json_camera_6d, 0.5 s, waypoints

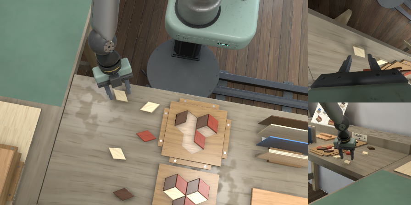R -113 -32 1002, 12 61 78, 95 -31 10, 50. Camera 990, 0 -29 -96
{"arm": {"position": [-0.113, -0.032, 1.002], "rotation": [-0.303, -0.728, 0.614, 0.945, -0.312, 0.096], "gripper": 0.050}}

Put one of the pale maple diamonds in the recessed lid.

{"arm": {"position": [-0.112, -0.026, 1.019], "rotation": [-0.302, -0.733, 0.609, 0.945, -0.313, 0.092], "gripper": 0.050}}
